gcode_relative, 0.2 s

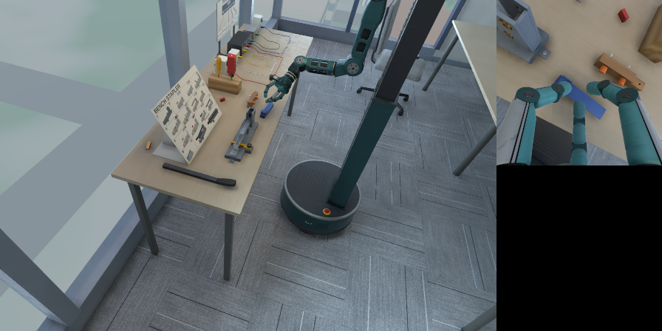R 433 129 102, 53 19 -82, 21 -97 -9, 27, tips 0 -22 153, 18 11 153, -19 11 153. Base. Camera -7 1458 1024, 25 -64 -72, -90 -43 7

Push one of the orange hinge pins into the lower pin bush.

G91 G1 X14.9 Y-20.3 Z-7.5 A-1.0 B6.9 C-5.9 S27.1
